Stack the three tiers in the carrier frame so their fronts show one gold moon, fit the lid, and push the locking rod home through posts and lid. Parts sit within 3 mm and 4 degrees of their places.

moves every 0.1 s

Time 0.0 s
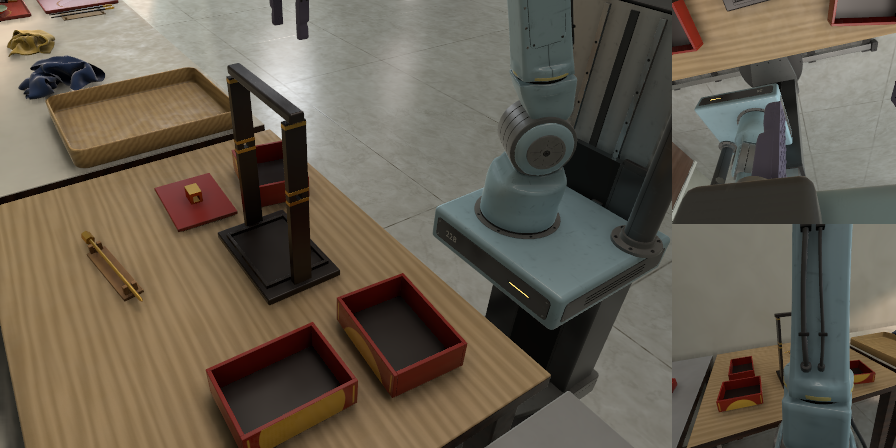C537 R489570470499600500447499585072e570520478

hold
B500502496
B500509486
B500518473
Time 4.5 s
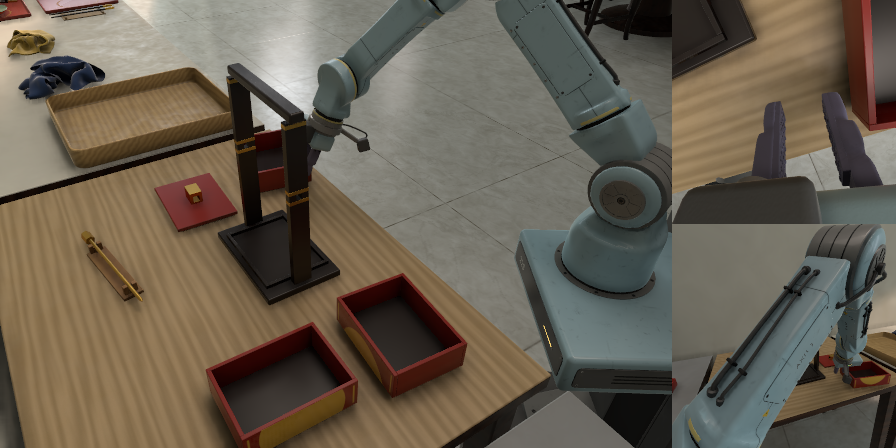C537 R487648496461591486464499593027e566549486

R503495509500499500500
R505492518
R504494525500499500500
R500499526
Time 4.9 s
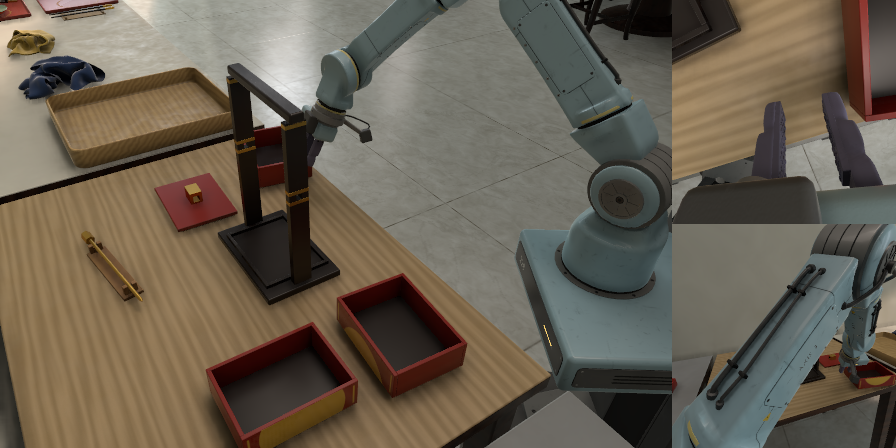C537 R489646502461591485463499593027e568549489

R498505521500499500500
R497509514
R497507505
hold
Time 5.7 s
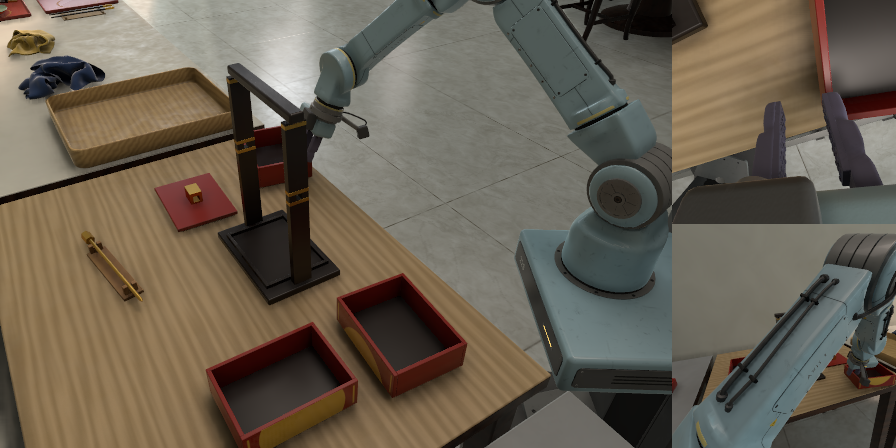C537 R488648509462591485462499593027e568553493

R505493516
R503498517501501501500
R499506513
R498506506
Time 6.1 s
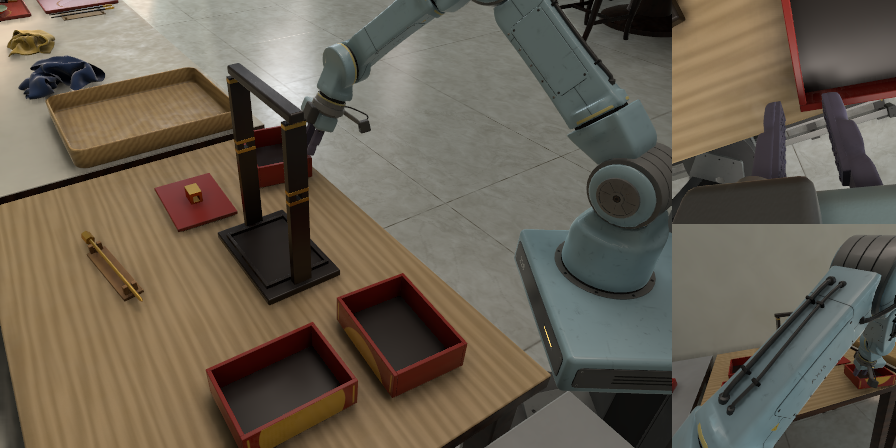C537 R488648515461591486463498593027e569554496

hold
hold
hold
R496507500
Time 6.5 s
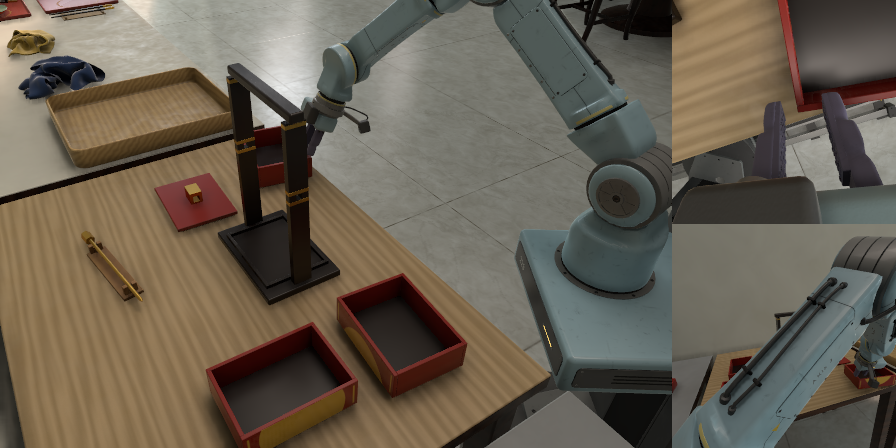C537 R488648516461591486463498593027e569554496

R493514500500501499500
R492519499
R492517499
R493515501
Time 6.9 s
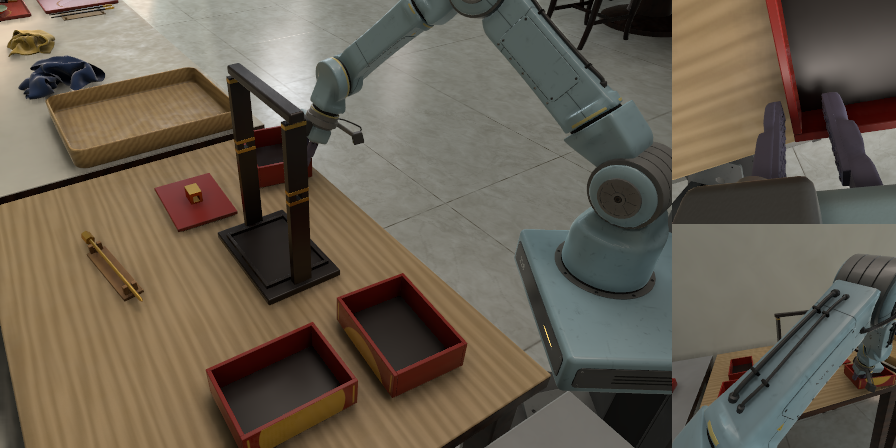C537 R485656516462591486464499593027e564559498

R494512501
R497508500
hold
hold
hold
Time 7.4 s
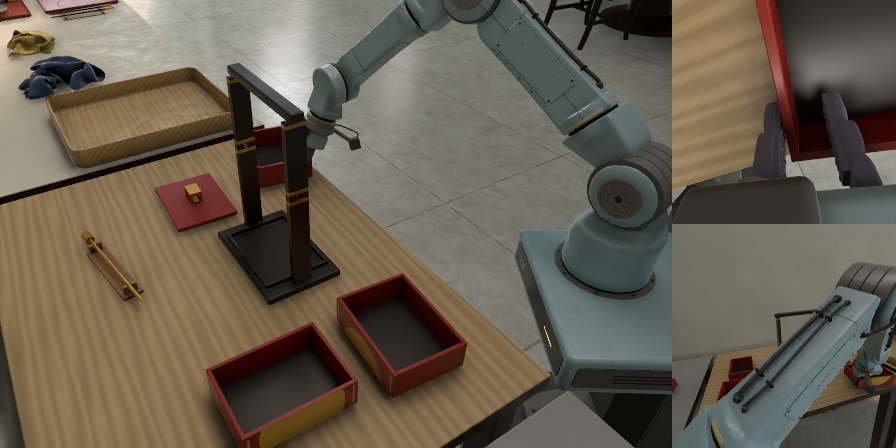C537 R484659516462591486464499593027e562562498

R500500500500500500474
hold
hold
hold
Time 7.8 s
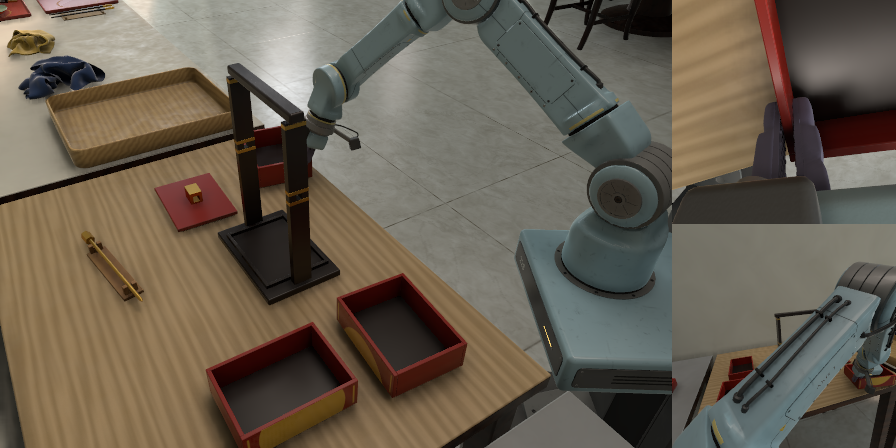C537 R484659516462591486464499593006e562562498

hold
hold
R500494500
R500485500
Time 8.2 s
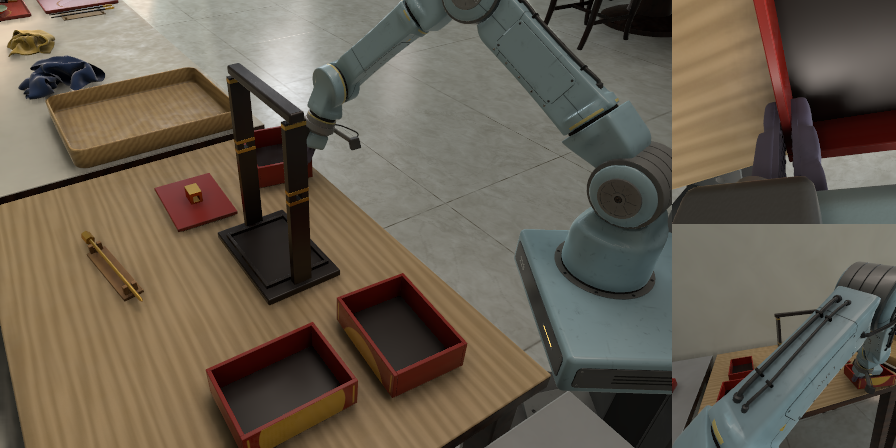C537 R484658516462591486464499593006e563562498

R499479500
R500479500
R500486500
R500492501
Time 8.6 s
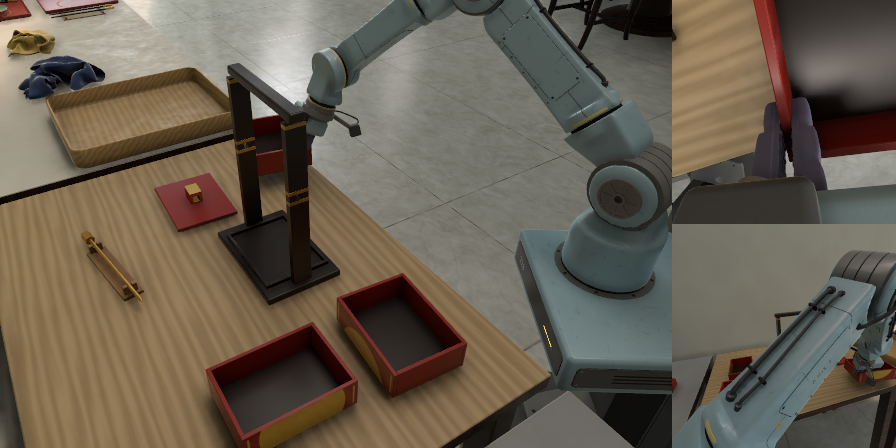C537 R484650515462591486464499593006e564557496

hold
R500500500
hold
R503498495
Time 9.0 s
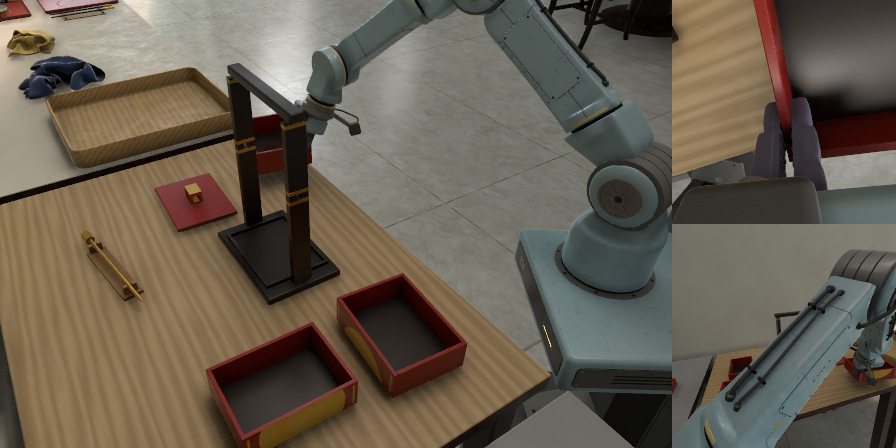C537 R484650515462591486464499593006e565557496

R507494487501499500500
R512491477501498501500
R517492467501498501500
R522494461500497500500
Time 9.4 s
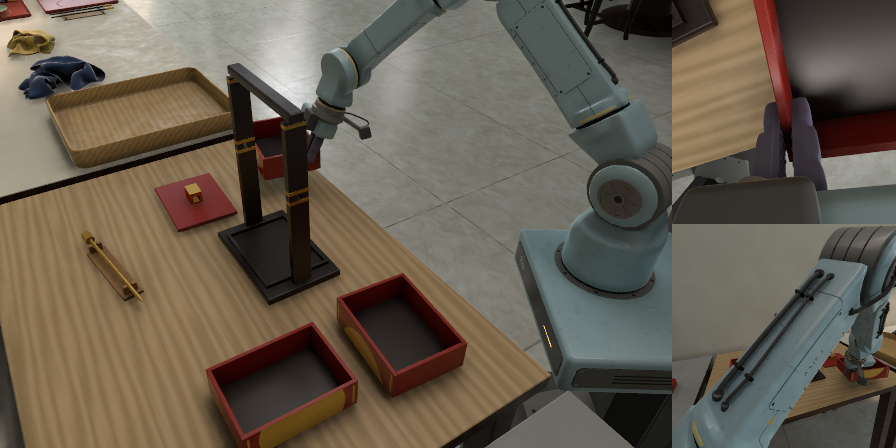C537 R489647506462591486462498592006e568551492

R524495457500496500500
R525496458500496500500
R526497458500496500500
R526499457501496500500
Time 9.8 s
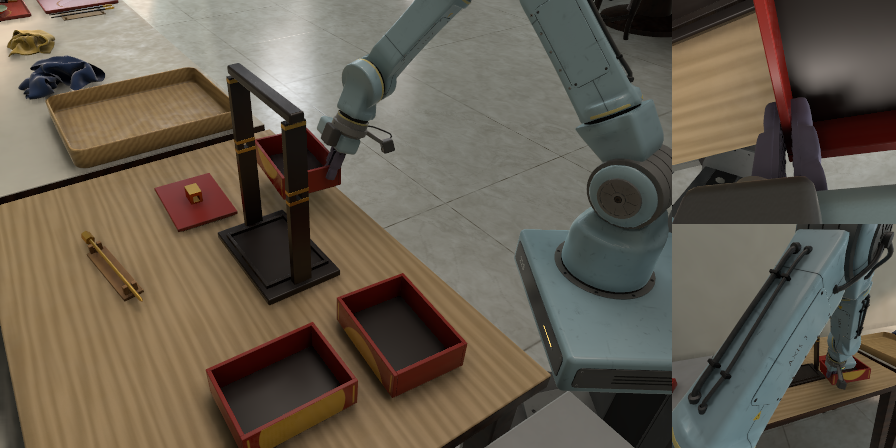C537 R501646485463591484456498590006e574541485

R526501458501496500500
R525503457500496500500
R524504458500495501500
R521505458500496500500
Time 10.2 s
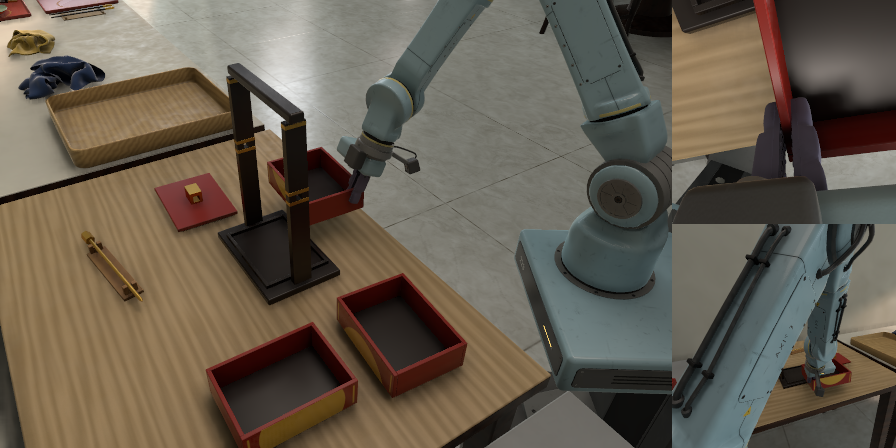C537 R510647469464591482451498587006e578536478

R518505459500496500500
R511505465500496500500
R504504475
R500502485
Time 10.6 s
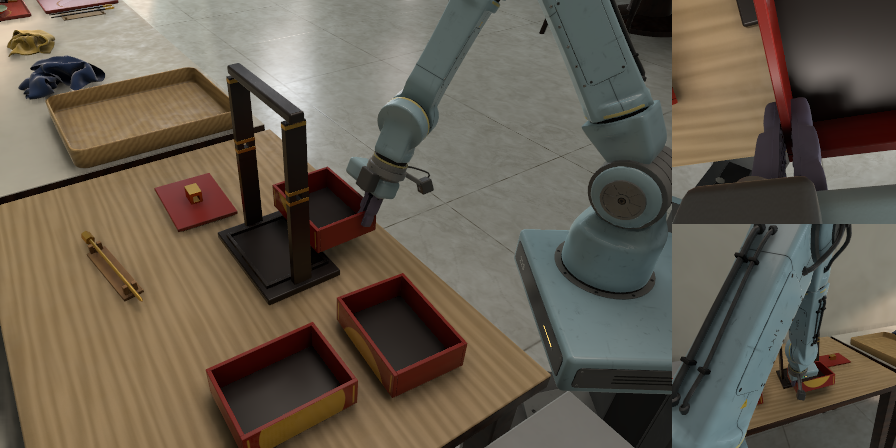C537 R515650453465592480447498585006e577534473

R500500494500499501500
R500499499
hold
hold
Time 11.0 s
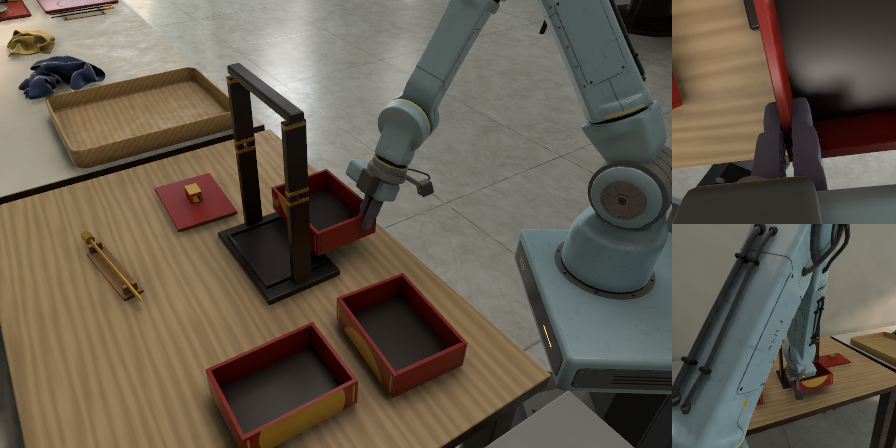C537 R515650452465591479447498584006e576535473

hold
R491501495
R481502488
R474503484
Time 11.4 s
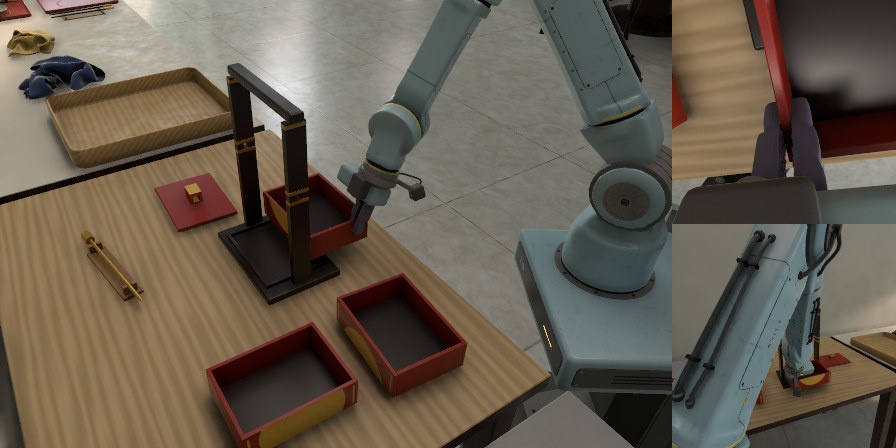C537 R510650449465591479446499584006e573536470

R471503482
R470503481
R471503482
R476502486
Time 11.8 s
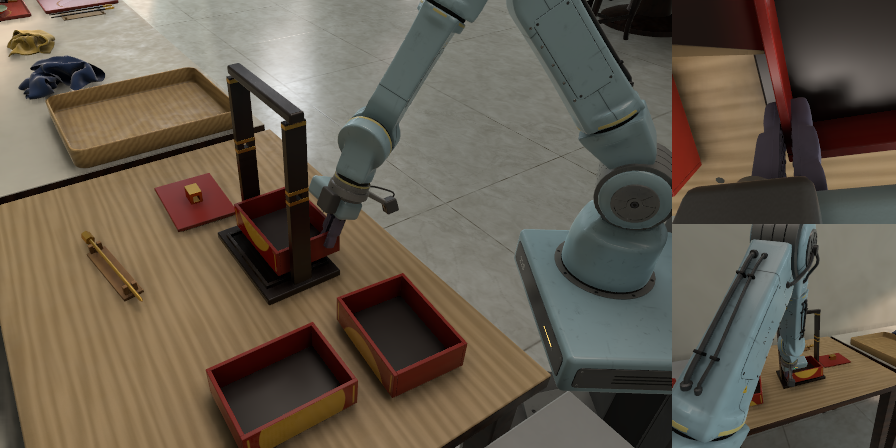C537 R497652441465591479446499584006e563539462

R482502489
R490500494
hold
hold
hold
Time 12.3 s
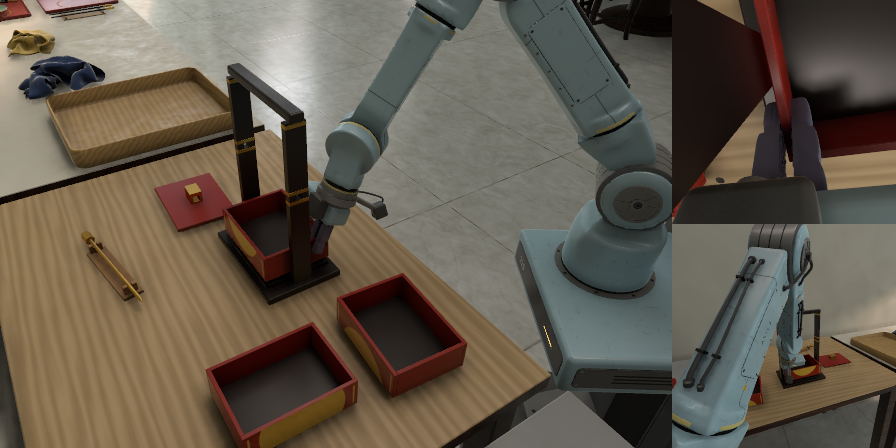C537 R494652439465591479447498584006e560541459

R500502500
R500504500
R500506500
R501505500
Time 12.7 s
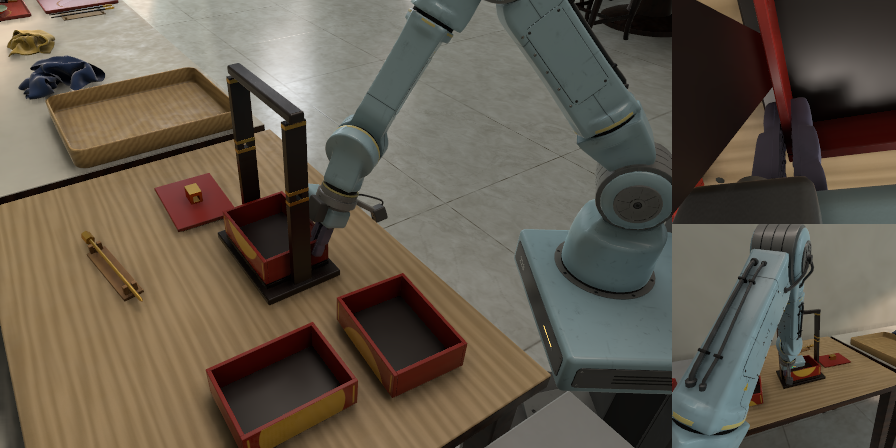C537 R494654439465591479446498584006e559542460

hold
hold
hold
R499500501500500500512
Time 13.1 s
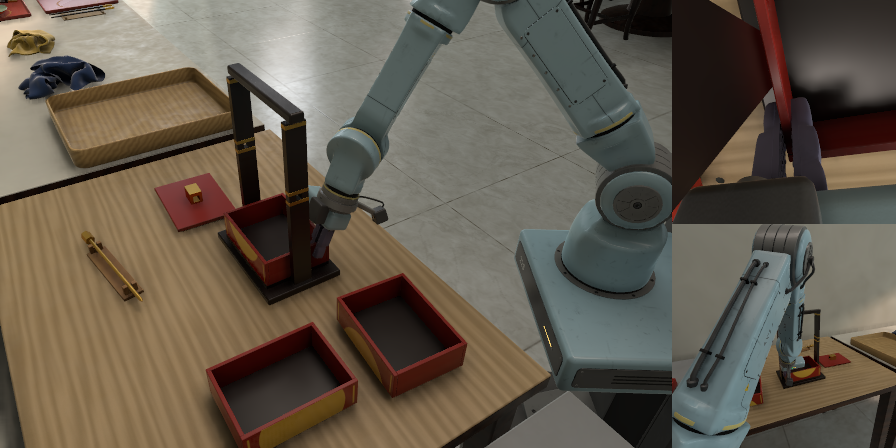C537 R494655439465591479446499584006e559542460

hold
hold
hold
R501499500
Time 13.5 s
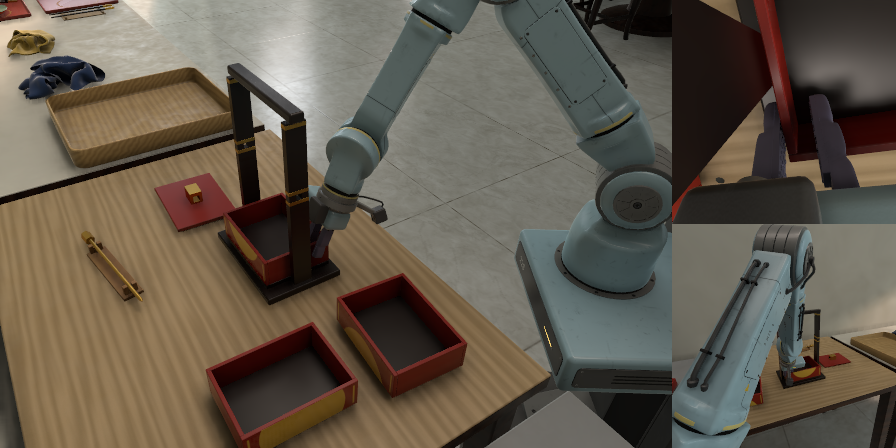C537 R494655439465591479446499584018e558543460

R505493500
R508485500500500500508
R511476502500501500500
R513472502500502500500
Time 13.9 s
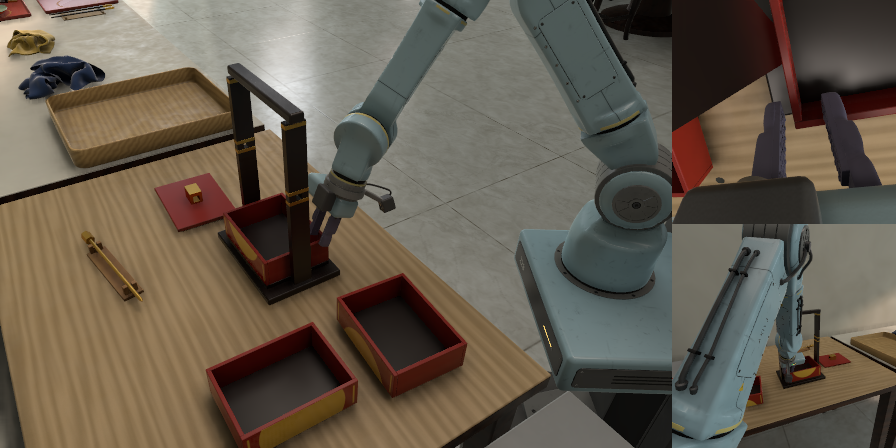C537 R497647440464591480447498585026e564538459

R514469494500506500500
R513471484500510500500
R510475475500512501500
R507478473500513501500
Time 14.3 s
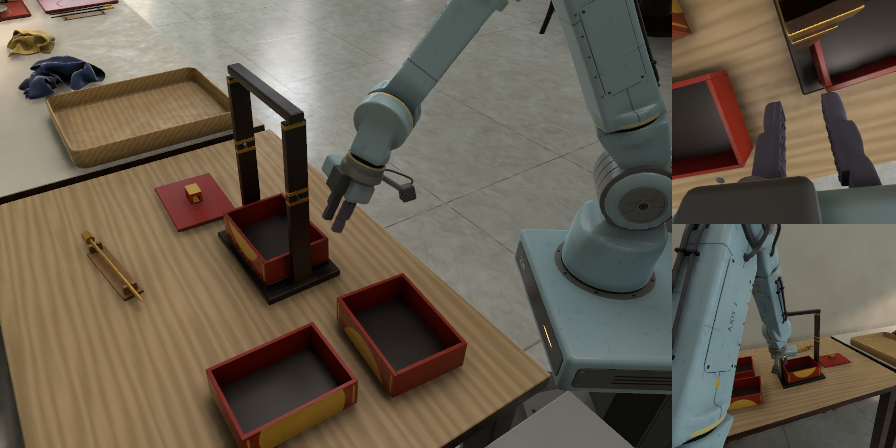C537 R503635432460591485461498592026e575529448

R504480471500513500500e518489466
R501483470500512500500e514493469
R498486472500513500500e510496470
R496487470500513501500e508498469
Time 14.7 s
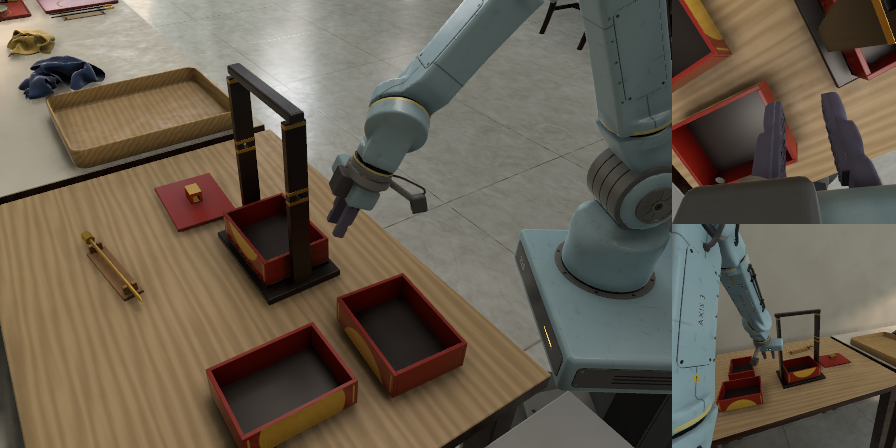C537 R503628419458590492479499598026e582526434

R494489469500514501500e505501469
R492491467500515501500e502504470
R489494465500517501500e498507469
R487496462500519501500
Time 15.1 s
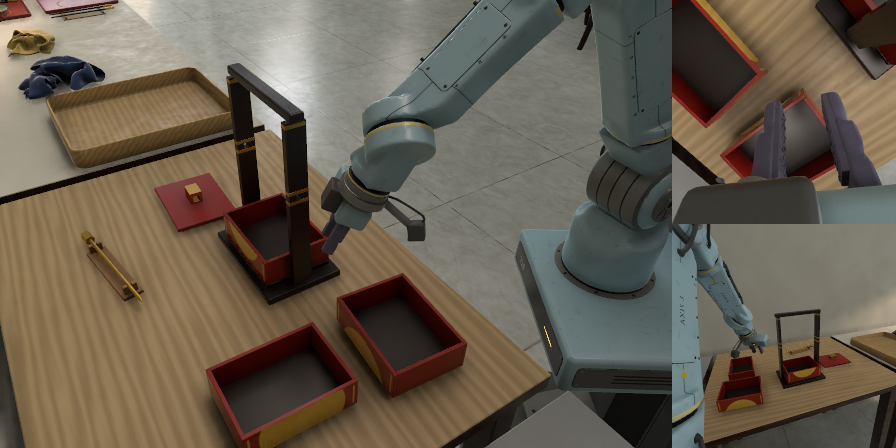C537 R499624407456590501499499600026e583527420

R485499460500519501500
R484501460500519501500
R483504462500519501500
R482507462501519501500
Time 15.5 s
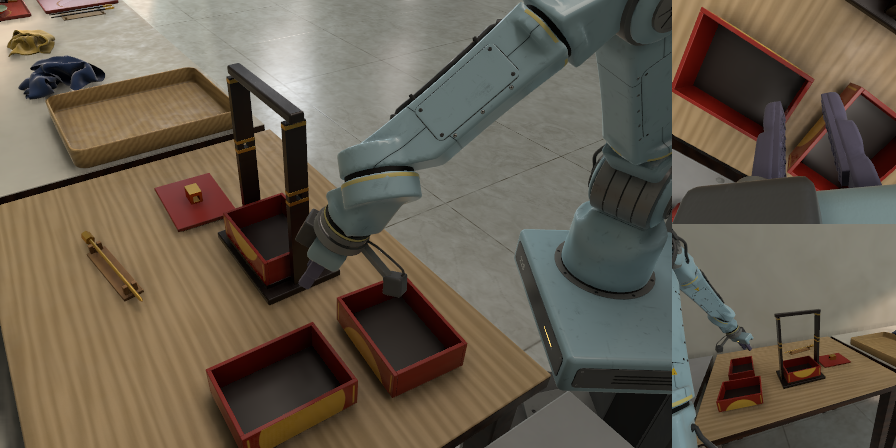C537 R491625388457589515531499595026e580534402

R482510462501519501500
R482511463500519501500
R482514464500519501500
R482517463500519501500
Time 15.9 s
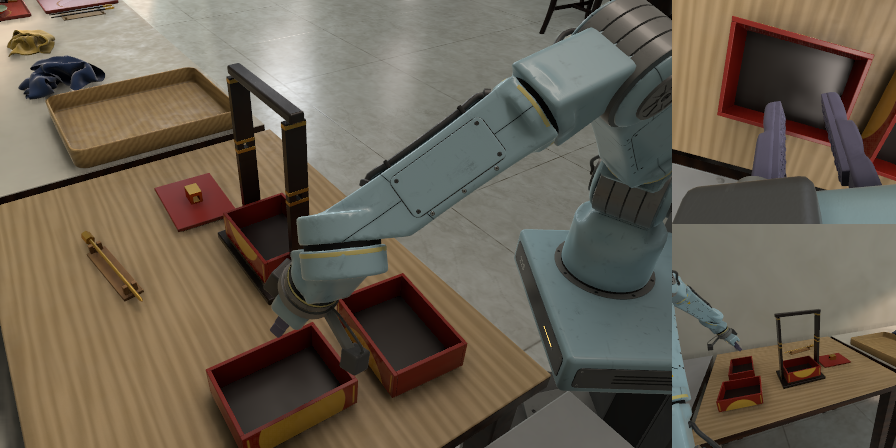C537 R484629373461588526554499584026e573548385

R481520464501519501500
R481521465501518501500
R482523468500517501500
R484523473500515501500
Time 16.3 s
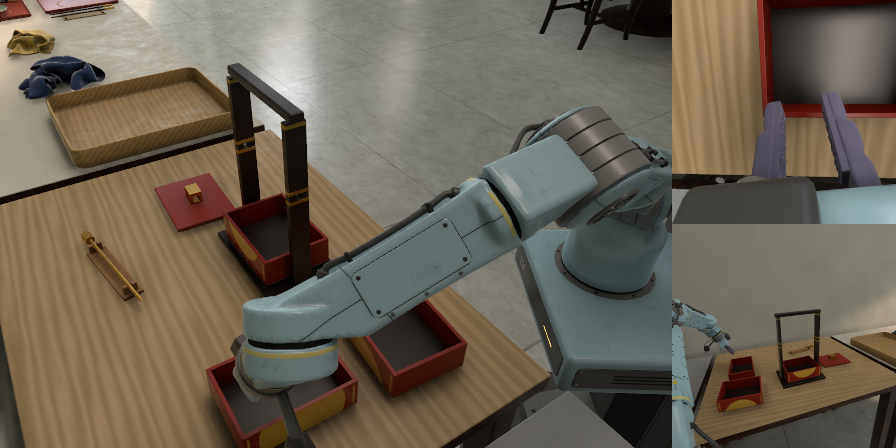C537 R476639357470588538577499564026e563570372

R485523477500513501500
R488523483500510500500
R490521491500508500500
R494512496500505501500
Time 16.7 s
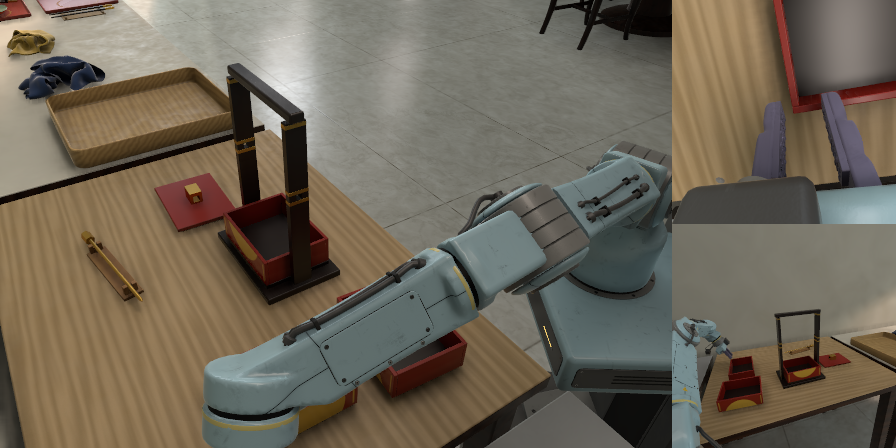C537 R471648350476587542586499552026e554591369

R498504499
hold
hold
R498506503
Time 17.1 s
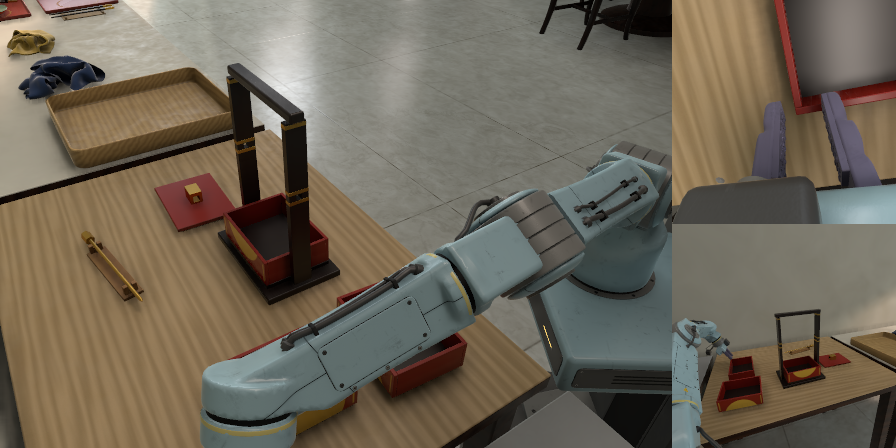C537 R471649350475587542586500551026e553592369

R497512507
R497516510500499501500
R498515510
R499513508
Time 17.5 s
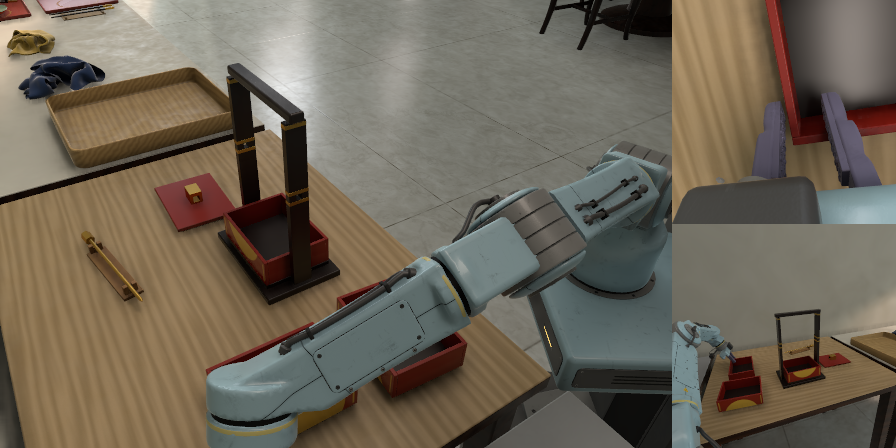C537 R470655354474587542585500552026e553592369

R498511507
R499506504
hold
hold
R500500499500500500474
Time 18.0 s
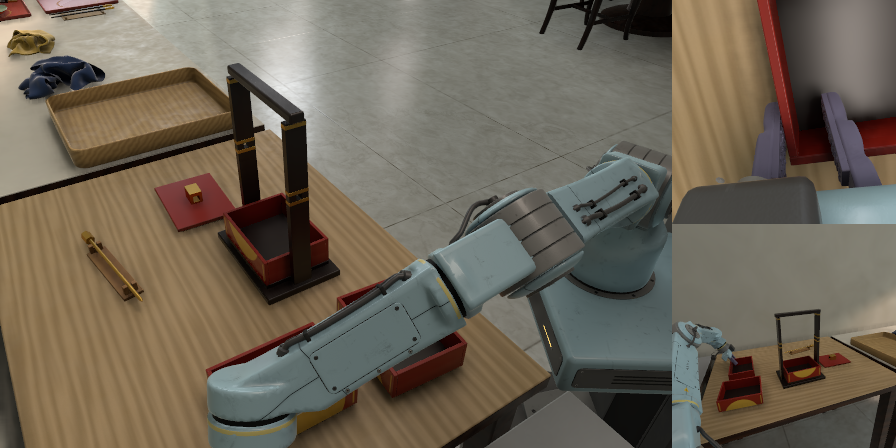C537 R469658356474587542585500552026e553592369

hold
hold
hold
hold
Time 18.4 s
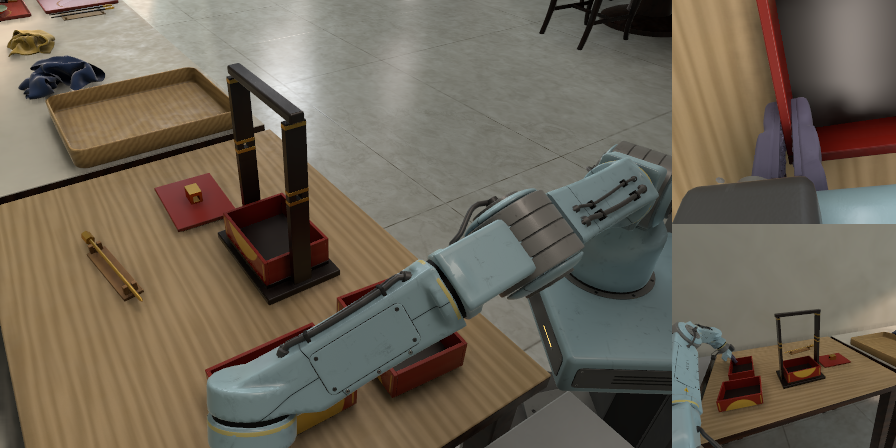C537 R469658356474587542585500552006e553592369

hold
R500498500
R500490500
R500481500
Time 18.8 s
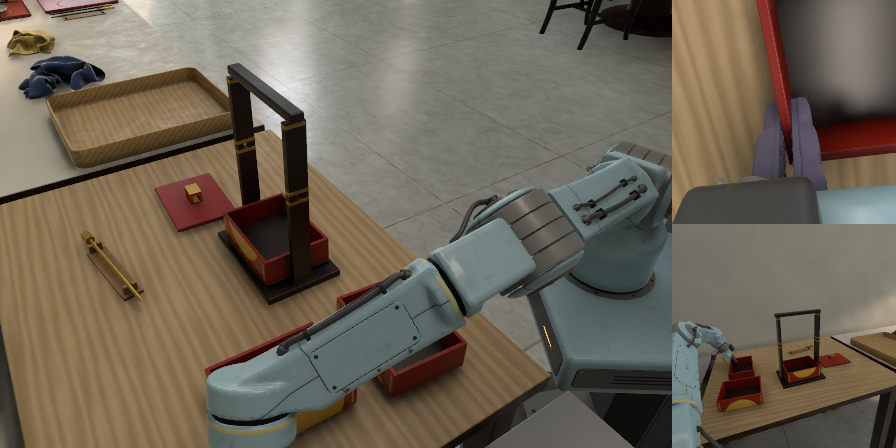C537 R469657356474587542585501552006e553591369

R501479500
R500482501
R500489501
hold
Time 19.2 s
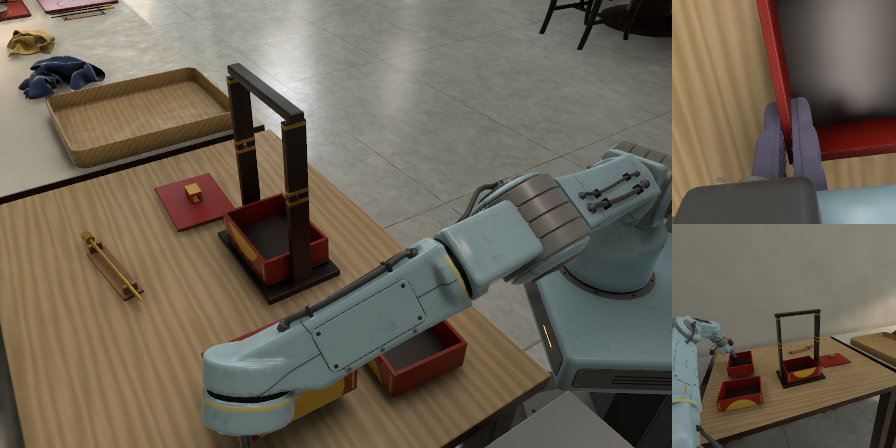C537 R469649356474587542585501552006e554588370

hold
hold
hold
R500490500
R501480500
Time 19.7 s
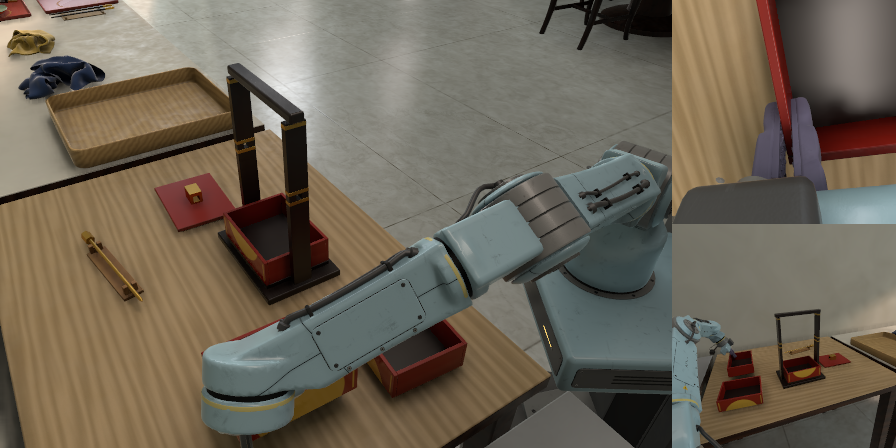C537 R469648356474587542585501552006e554587370

R501470500
R500468500
R500472500
R500481500
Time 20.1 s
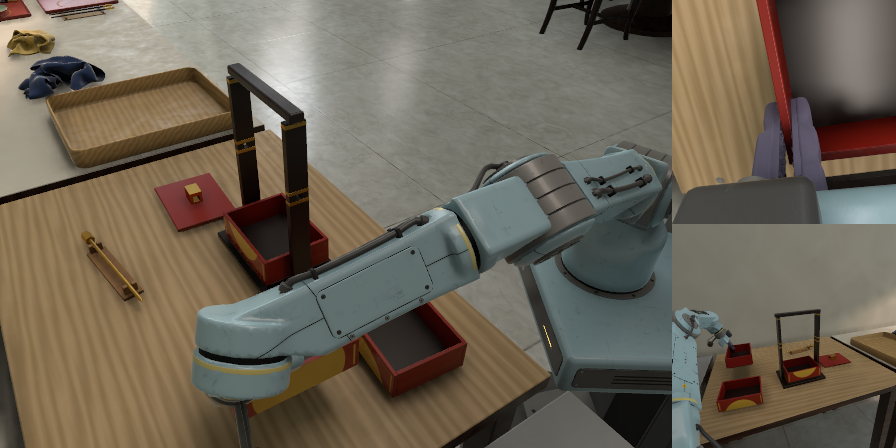C537 R469635356474587542585501552006e554583372

R500490500
hold
hold
hold
B501499501
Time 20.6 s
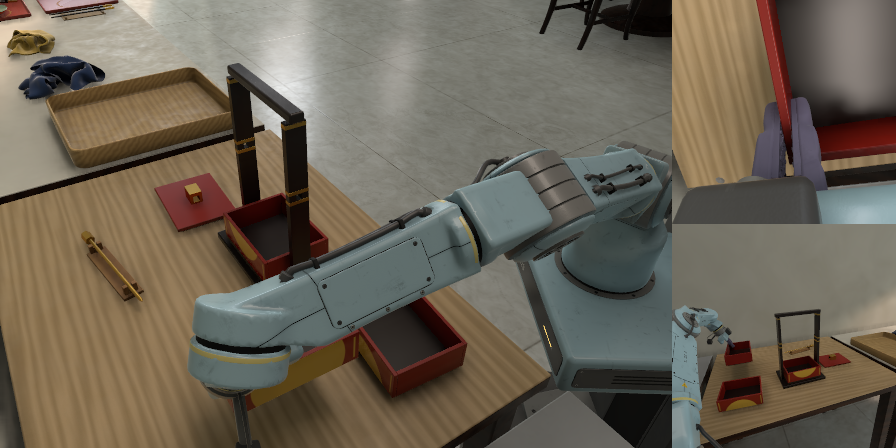C537 R469633356474587542585501552006e554582373

B503496504
B505493509
B507489513
R500499500 B510485517
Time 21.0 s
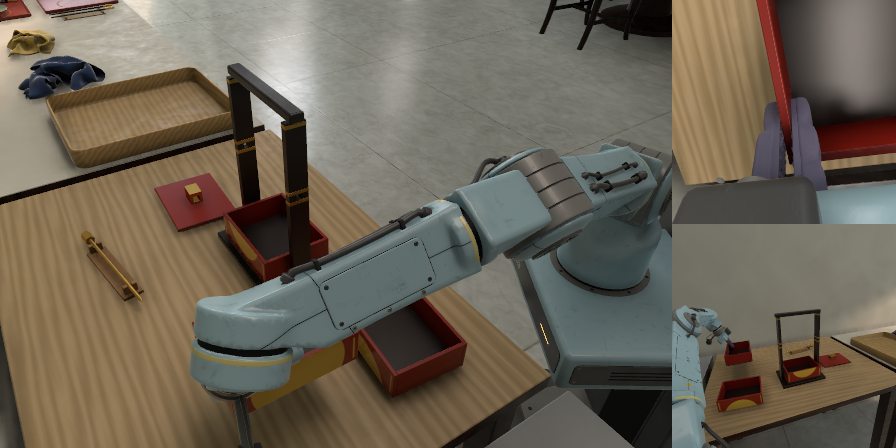C537 R469633355473587541585501553006e554582373

B513481522
B514477526
B516473530
B518469534
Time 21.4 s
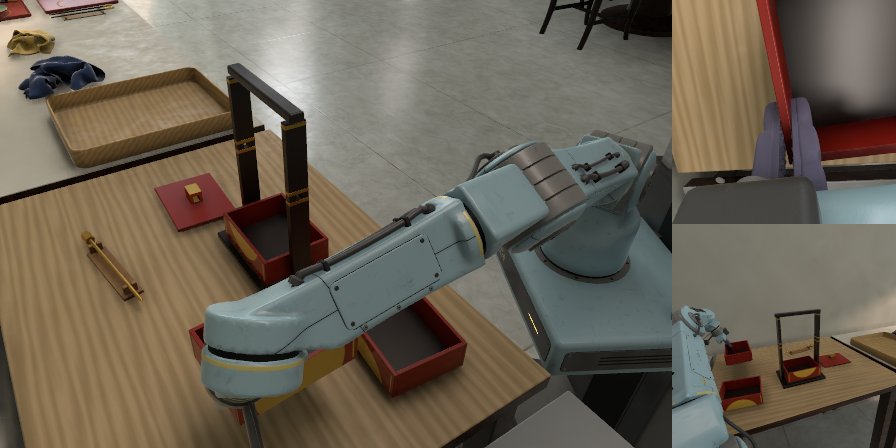C537 R471632352470587539580501560006e553582377

B520464537
B521460540
B521456544
B521452547
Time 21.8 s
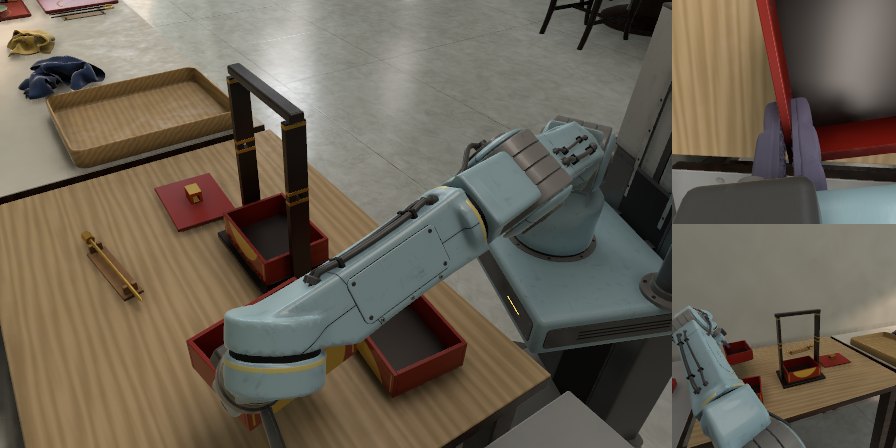C537 R473633350465587535572501569006e552582385

B521448549
B520443552
B519439554
B517437555
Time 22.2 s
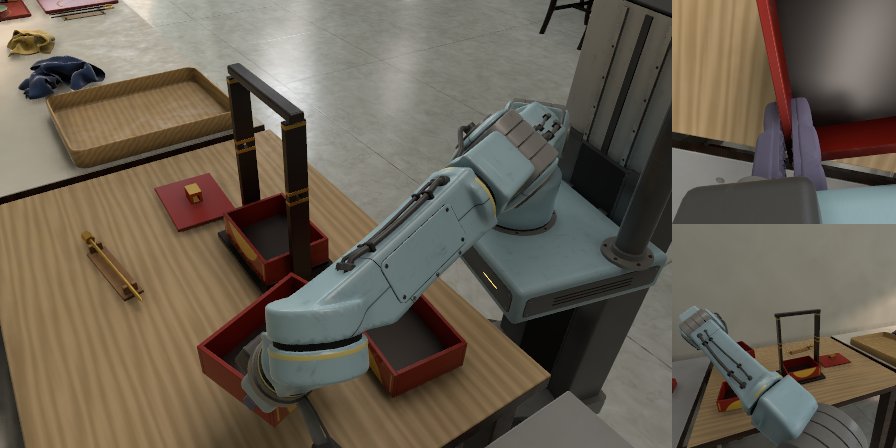C537 R479633350461587530562501579006e552582397

B515434557
B513431558
B510429559
B506429559
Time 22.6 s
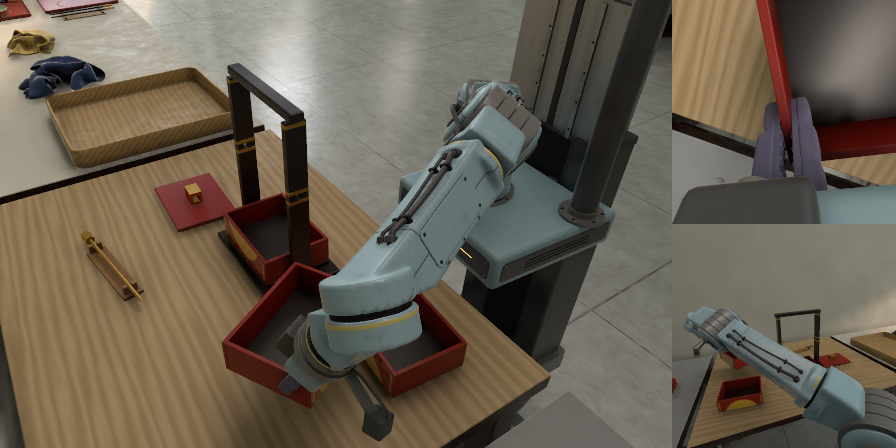C537 R489633356456587522545501589006e553582415

B503428560
B501428559
B497430558
B493432557
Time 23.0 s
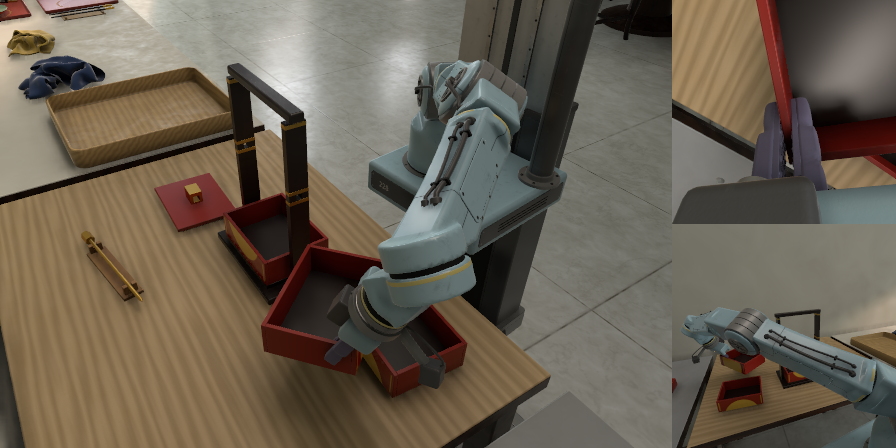C537 R503633367453587514529501596006e555582437

B491434555
B489436554
B487440552
B485444551
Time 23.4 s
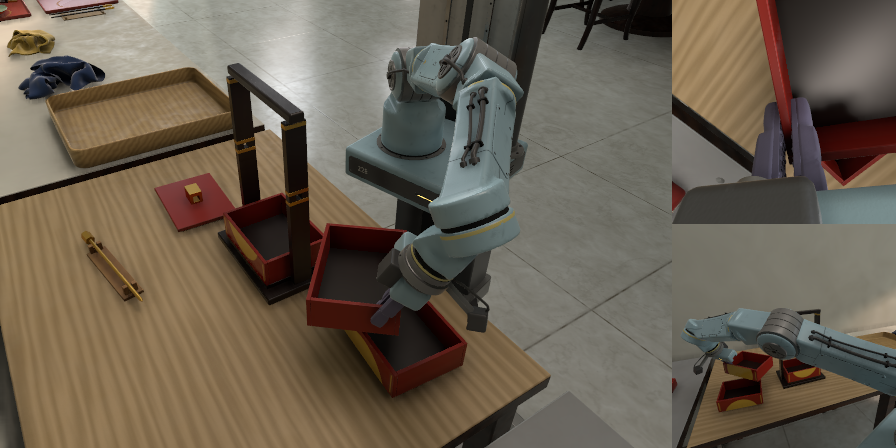C537 R517633382451587505512501599006e557582459

B484449548
B484452545
B484457541
R500500500501500500500 B483462538
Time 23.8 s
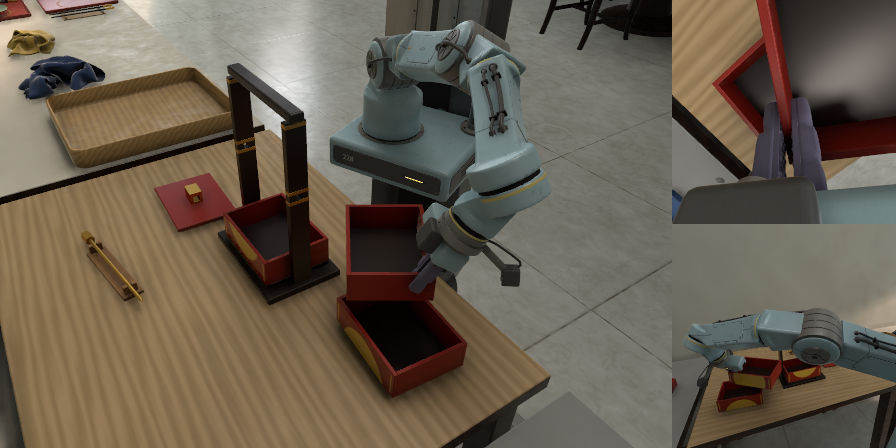C537 R529632395451587499500501600006e559582479

B483466535
B485470531
B487474527
B489479523
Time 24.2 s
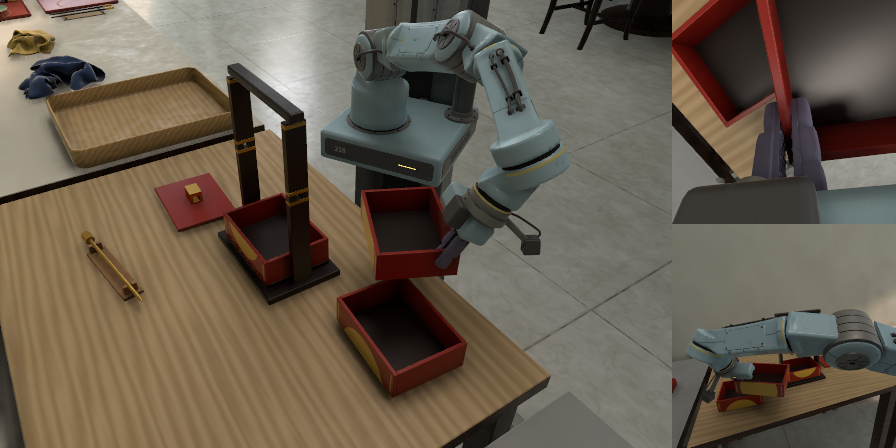C537 R540633408451587495490500599006e561583493

B490484518
B492488514
B495491510
B497495505
